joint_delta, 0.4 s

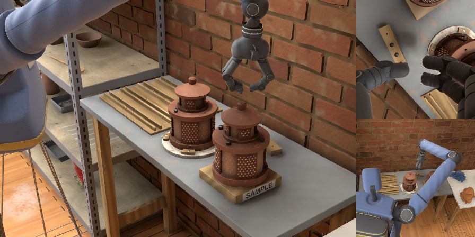R joints 127 31 -129 96 -69 32 -17, 801 -229 207, -6 4 -100, -97 22 6, 18, tips 0 -21 159, 15 19 160, -15 20 160. Torso joints 606. Base. Camera 332 -1576 826, 16 88 -45, 98 -20 -3

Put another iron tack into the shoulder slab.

R421465484414521460289501t500500500i500500500m500500500
